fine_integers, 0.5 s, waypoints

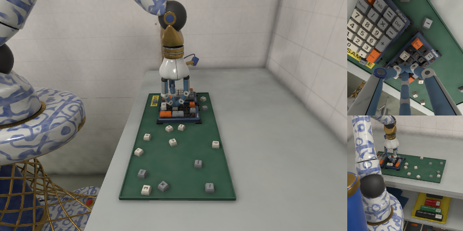R 533 80 54, 0 -1 -100, 23 -97 1, 0, tips 0 -8 146, 6 3 146, -6 3 146. Base. Camera 554 -497 372, -4 84 -54, 100 3 -3
53280,7956,5416,31111,3634,-77,0,0,-846,14605,633,315,14598,-647,300,14601,0,0,0

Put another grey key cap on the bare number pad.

57719,-9537,5992,30235,8268,-115,2388,0,-1952,14680,1673,976,14652,-1664,953,14653,0,0,-1
